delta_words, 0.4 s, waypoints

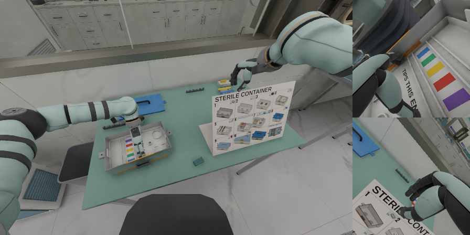R 222 263 360, 0 100 0, -26 0 97, 23, tips 13 21 105, 18 57 106, 4 57 106. L -185 542 253, -5 100 -3, -44 0 90, 81, tips 0 22 94, 18 -110 90, 3 -111 91. Base. Head 0 44. Camera 583, 0 78 62, 100 0 0

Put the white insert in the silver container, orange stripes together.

R left 1 tipaway 0 close 1t500500500i500499500 L right 2 tipaway 0t513505500i500509507m500509507 B500500501
